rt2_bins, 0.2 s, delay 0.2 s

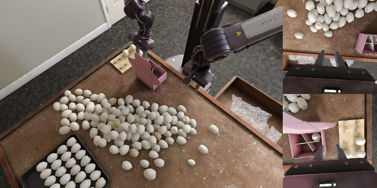R 452 -85 868, 26 -2 -96, -7 -100 0, 40. L 473 257 933, 1 0 -100, -7 -100 0, 34. Base. Camera 879 381 1590, -31 -37 -88, -67 74 -7

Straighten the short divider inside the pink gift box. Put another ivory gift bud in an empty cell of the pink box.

0 110 107 120 128 128 128 161 128 128 128 128 128 128 176 128 128 128
